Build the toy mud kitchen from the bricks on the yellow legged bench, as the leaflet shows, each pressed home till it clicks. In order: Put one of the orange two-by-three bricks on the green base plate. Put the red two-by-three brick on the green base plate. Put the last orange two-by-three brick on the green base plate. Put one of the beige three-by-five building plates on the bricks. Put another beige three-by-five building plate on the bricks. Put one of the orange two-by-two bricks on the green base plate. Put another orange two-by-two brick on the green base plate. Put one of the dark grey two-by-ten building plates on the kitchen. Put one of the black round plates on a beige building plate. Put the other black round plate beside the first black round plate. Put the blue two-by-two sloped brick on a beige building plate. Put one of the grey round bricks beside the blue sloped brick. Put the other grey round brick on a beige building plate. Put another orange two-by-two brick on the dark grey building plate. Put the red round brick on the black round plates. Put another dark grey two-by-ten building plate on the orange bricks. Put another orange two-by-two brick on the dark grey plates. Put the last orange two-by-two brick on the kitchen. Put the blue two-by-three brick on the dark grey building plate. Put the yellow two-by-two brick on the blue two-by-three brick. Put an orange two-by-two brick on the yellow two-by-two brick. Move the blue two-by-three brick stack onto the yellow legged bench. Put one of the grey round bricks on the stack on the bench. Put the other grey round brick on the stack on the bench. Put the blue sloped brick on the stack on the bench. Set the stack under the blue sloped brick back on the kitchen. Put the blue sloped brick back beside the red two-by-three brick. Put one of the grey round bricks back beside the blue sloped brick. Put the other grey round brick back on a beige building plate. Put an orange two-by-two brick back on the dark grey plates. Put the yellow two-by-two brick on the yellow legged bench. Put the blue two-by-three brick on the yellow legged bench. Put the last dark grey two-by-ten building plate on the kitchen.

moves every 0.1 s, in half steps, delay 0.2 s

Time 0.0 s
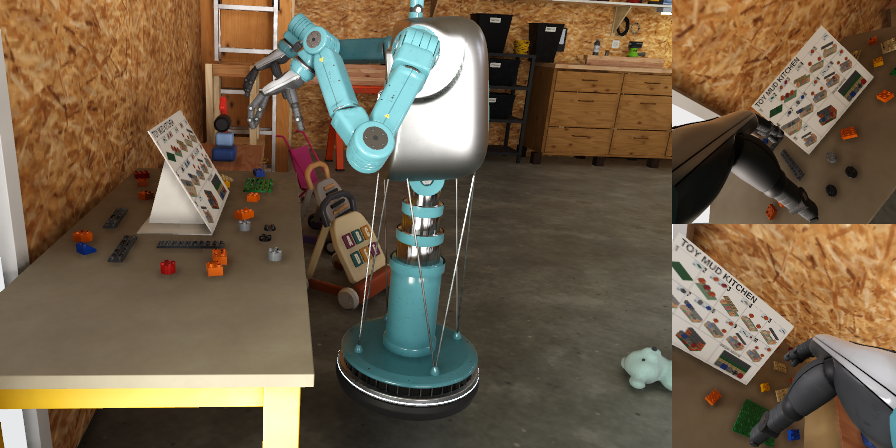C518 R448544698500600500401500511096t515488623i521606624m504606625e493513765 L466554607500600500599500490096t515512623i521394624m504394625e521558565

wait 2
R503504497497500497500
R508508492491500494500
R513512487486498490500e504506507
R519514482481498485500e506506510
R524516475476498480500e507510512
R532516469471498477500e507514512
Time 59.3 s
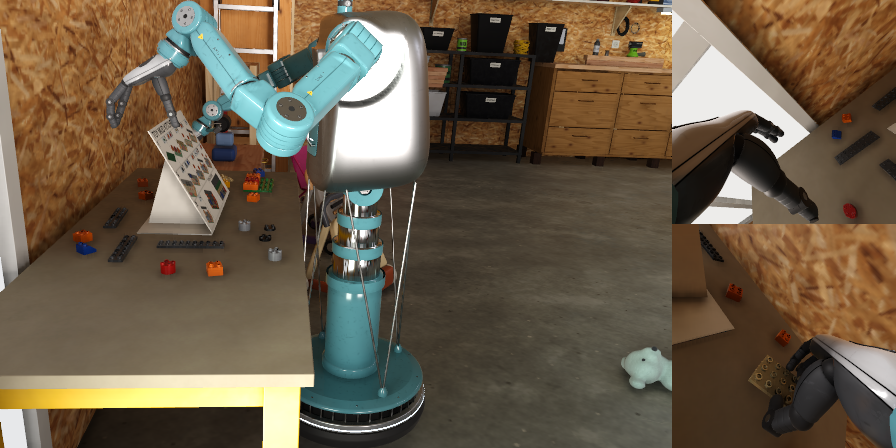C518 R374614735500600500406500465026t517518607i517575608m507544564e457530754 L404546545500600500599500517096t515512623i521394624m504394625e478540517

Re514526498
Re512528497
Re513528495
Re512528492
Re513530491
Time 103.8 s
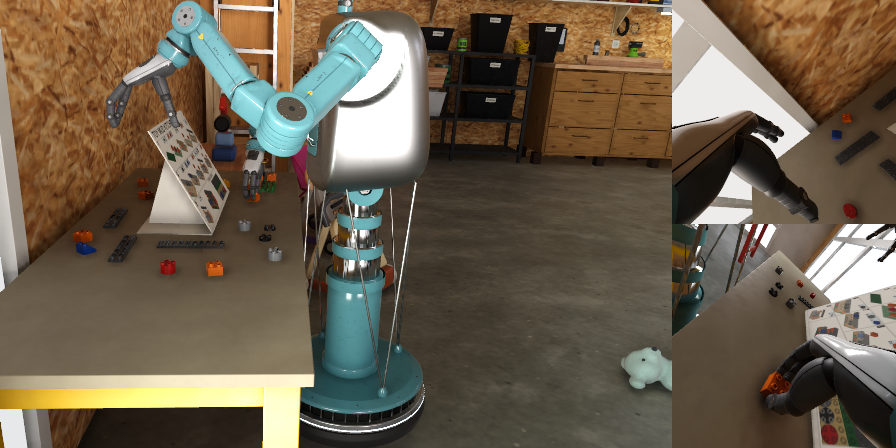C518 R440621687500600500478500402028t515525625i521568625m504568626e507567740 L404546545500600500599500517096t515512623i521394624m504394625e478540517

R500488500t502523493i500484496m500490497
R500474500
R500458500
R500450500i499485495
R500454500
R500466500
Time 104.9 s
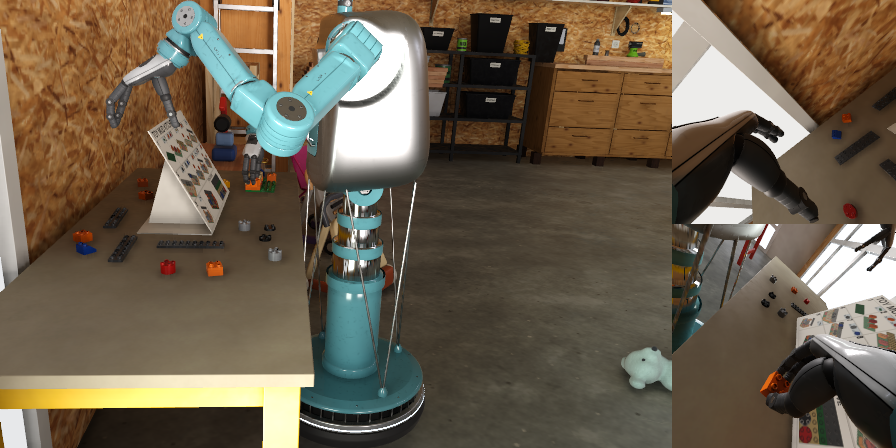C518 R441609687500600500478500402026t515526624i521567625m504567626e505564744 L404546545500600500599500517096t515512623i521394624m504394625e478540517

R510494535500492500500
R519492561500486500500e520468533
R524490579500480500500e524458539
R528492589500476500500e526452540
R529502592500476500500
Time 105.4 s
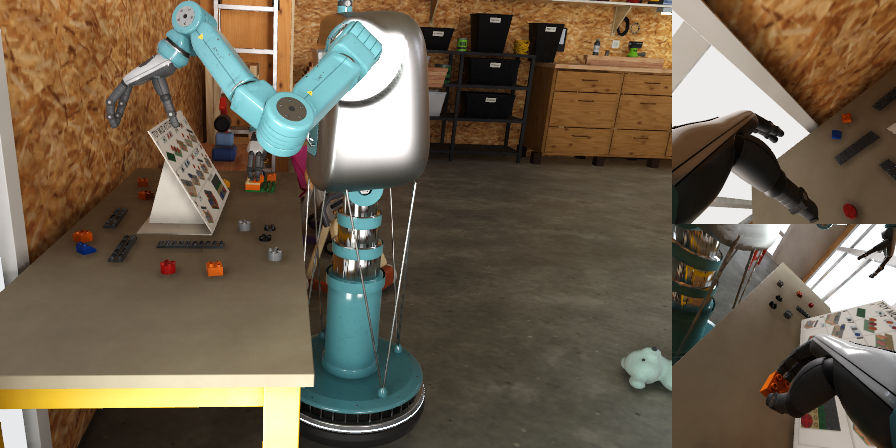C518 R443607696500600500486500401026t515526624i521567625m504567626e507560748 L404546545500600500599500517096t515512623i521394624m504394625e478540517

R526520584500478500500
R520536568500480500500
R513538539502486501500
R505532513
R499520502
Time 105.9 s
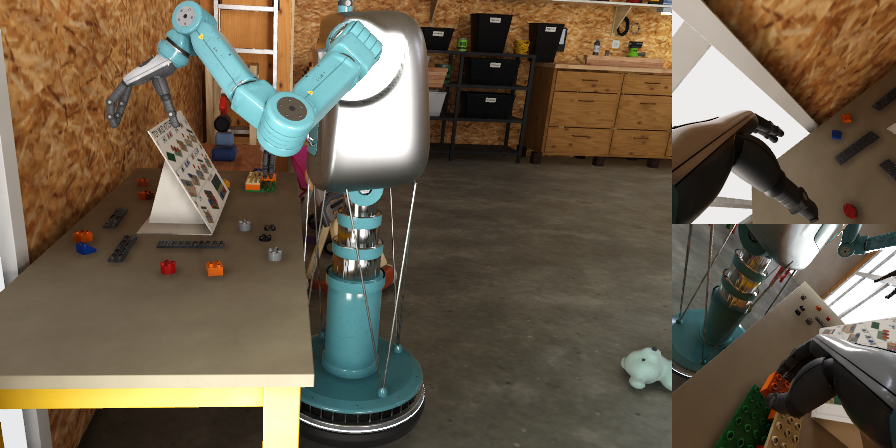C518 R450611717499600499506499400026t515526624i521567625m504567626e513551756 L404546545500600500599500517096t515512623i521394624m504394625e478540517

R498512499
R500506500501498498500
R502504501
R500502500500500500500
hold
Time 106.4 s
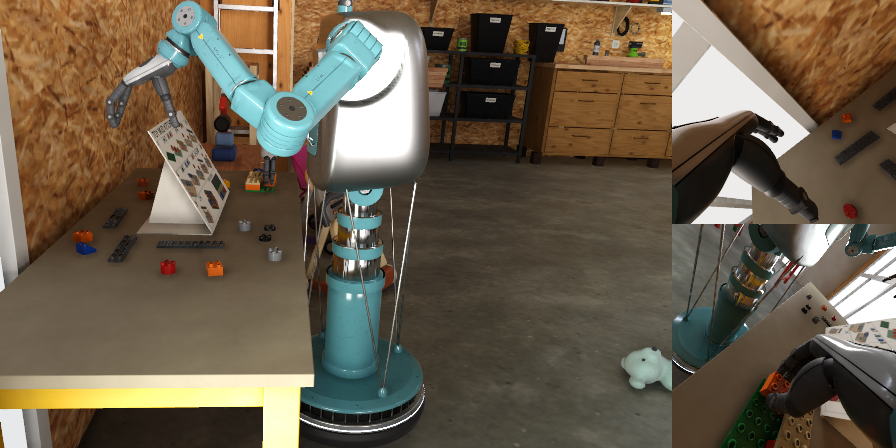C518 R450616718499600500508500400026t515526624i521567625m504567626e512552755 L404546545500600500599500517096t515512623i521394624m504394625e478540517

hold
R500508500
R502514501
R502514501
R500508500
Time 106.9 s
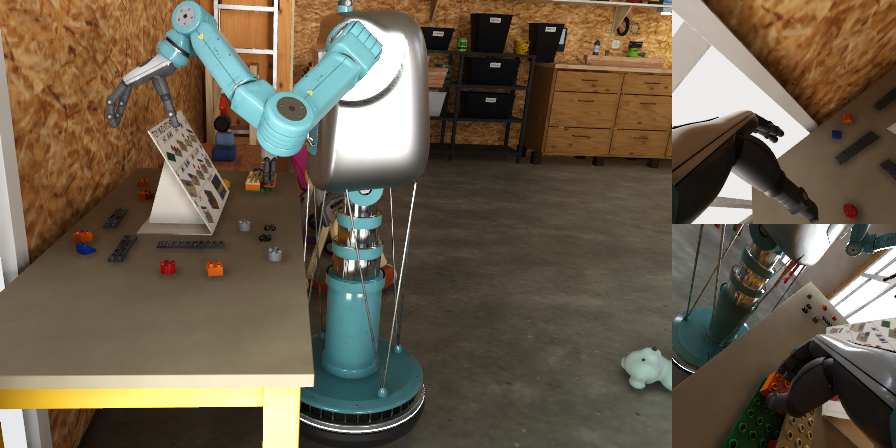C518 R450617718499600500508500400026t515526624i521567625m504567626e512552755 L404546545500600500599500517096t515512623i521394624m504394625e478540517

R498506499
hold
hold
R501502498
hold
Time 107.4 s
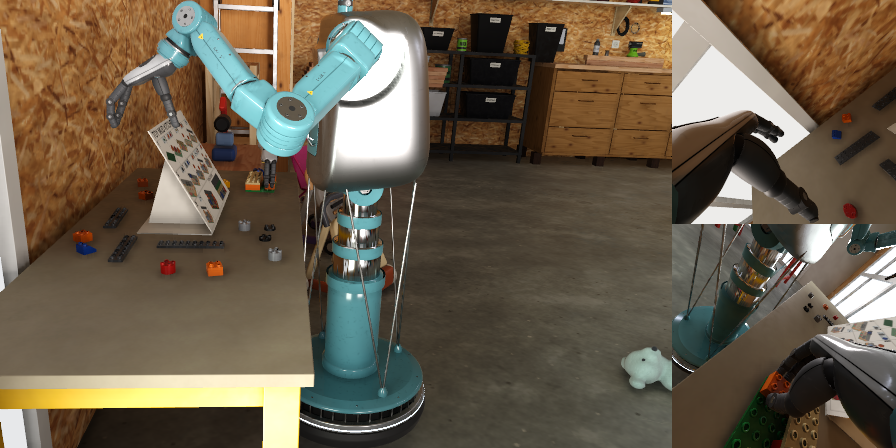C518 R450618718499600500508500400026t515526624i521566625m504567626e512553754 L404546545500600500599500517096t515512623i521394624m504394625e478540517

hold
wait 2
R500508500t503528490i499483495m500489496
R500514500t503530489i499482494
R500520500
R500524500
